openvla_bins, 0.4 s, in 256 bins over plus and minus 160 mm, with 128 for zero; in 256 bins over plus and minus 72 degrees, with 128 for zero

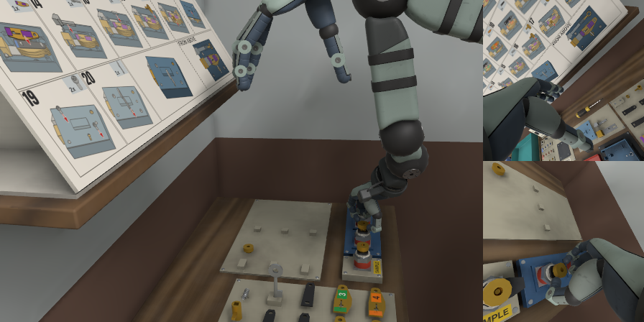R 247 133 947, 6 94 35, -36 -30 88, 17, tips 14 19 91, 14 60 92, 6 36 62, -9 34 55. L 53 -87 477, 6 94 34, 99 -3 -10, 81, tips 13 10 103, 18 -89 104, 3 -89 105, -11 -90 102. Base. Camera 1320, -6 -94 -34

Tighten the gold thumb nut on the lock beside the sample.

128 128 129 125 88 112 52 128 128 128 128 128 128 128 128 128 128 128 128 128 128 128 128 128 128 255 128 128 128 128 128 128 128 128 128 128 128 128 128 128 128
